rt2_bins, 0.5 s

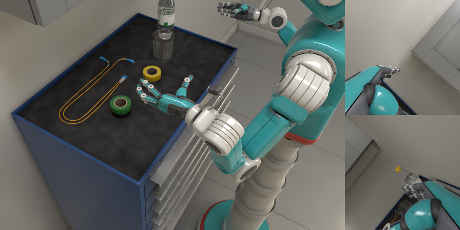R 328 -182 216, 61 77 17, 79 -58 -22, 63, tips 10 -8 81, 14 69 82, 3 70 83, -8 70 80, -19 69 68. L 279 292 303, 67 -73 12, -73 -68 1, 63, tips 10 22 73, 13 -78 78, 3 -83 75, -8 -83 73, -19 -79 60. Camera 50 700 726, 30 -59 -75, -87 -49 4

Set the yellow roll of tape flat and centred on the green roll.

0 128 128 128 128 128 128 0 128 128 128 128 128 128 128 128 128 128 128 128 128 128 128 173 56 110 181 160 125 0 128 126 129 128 128 128 128 131 130 128 129 129 128 129 128
